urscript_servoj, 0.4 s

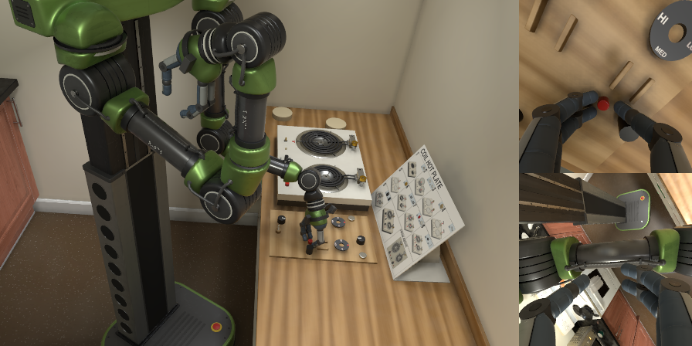R joints -1 61 119 -1 112 1, 303 -215 1597, -47 -1 -88, 88 0 -47, 40, tips 0 -29 145, 12 28 146, -12 28 146. L joints 13 -6 90 30 -57 127, 460 262 886, -3 1 -100, 87 -49 -3, 20, tips 0 19 145, 12 -18 147, -12 -18 147. Torso joints 825. Base. Camera 830 -824 2049, -38 69 -62, 85 52 6
servoj([-0.0210, 1.0708, 2.0701, -0.0136, 1.9593, 0.0105]) # right
rq_move(174) # right
set_thumb([0.000, -0.029, 0.145]) # right
set_index([0.012, 0.028, 0.146]) # right
set_middle([-0.012, 0.028, 0.146]) # right
servoj([0.2231, -0.1132, 1.5654, 0.5218, -0.9916, 2.2238]) # left
rq_move(214) # left
set_thumb([0.000, 0.019, 0.145]) # left
set_index([0.012, -0.018, 0.147]) # left
set_middle([-0.012, -0.018, 0.147]) # left
set_torso([0.825])
set_base([0.000, 0.000, 0.0000])

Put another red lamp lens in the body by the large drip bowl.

servoj([0.2229, -0.1125, 1.5623, 0.5224, -0.9897, 2.2225]) # left
rq_move(233) # left
set_thumb([0.000, 0.015, 0.145]) # left
set_index([0.012, -0.013, 0.147]) # left
set_middle([-0.012, -0.013, 0.147]) # left
set_base([0.000, 0.000, 0.0005])
